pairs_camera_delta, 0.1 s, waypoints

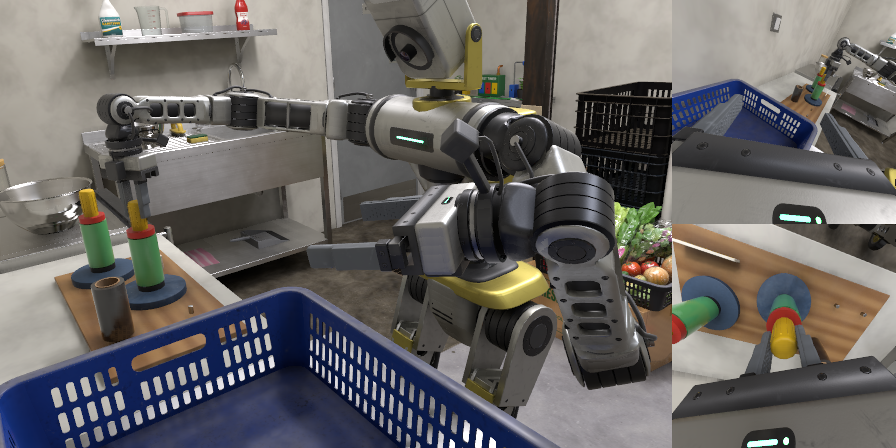R -412 -27 1121, 6 94 33, 90 9 -43, 31. L 13 8 547, -87 6 50, 44 -37 82, 110. Base. Camera 522, -6 -94 -33

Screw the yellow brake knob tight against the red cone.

R: position x=-1 y=+0 z=+0 rotation rx=+0.1 ry=+1.0 rz=+0.4 grip=-6 | L: position x=+0 y=+1 z=-1 | base forward=+1 left=+0 turn_left=+0.0
